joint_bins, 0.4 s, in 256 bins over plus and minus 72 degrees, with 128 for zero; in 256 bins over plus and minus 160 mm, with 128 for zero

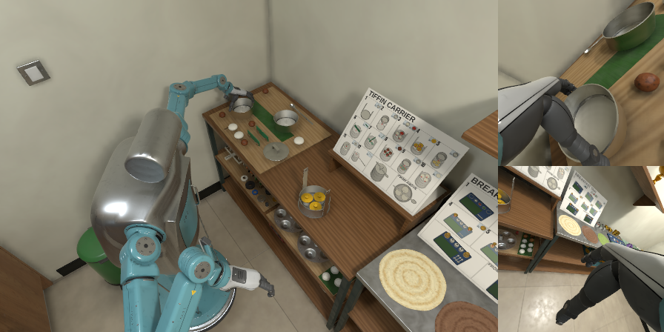R joints 64 74 -15 140 81 -102 53, 401 -313 1051, 0 0 -100, 100 0 0, 96, tips 15 -12 123, 21 106 124, 4 106 125. L joints 121 106 -128 53 121 -39 -34, 281 798 806, 1 -3 -100, -86 -51 1, 96, tips 16 27 115, 21 -116 117, 4 -116 119. Torso joints 225. Base. Camera 496 -633 1947, -10 65 -75, 99 5 -9

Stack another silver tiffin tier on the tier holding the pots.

127 129 128 128 128 129 128 255 128 128 128 128 128 128 128 128 128 118 131 144 137 117 125 138 255 128 117 131 128 136 131 128 135 131 128 128 128 128
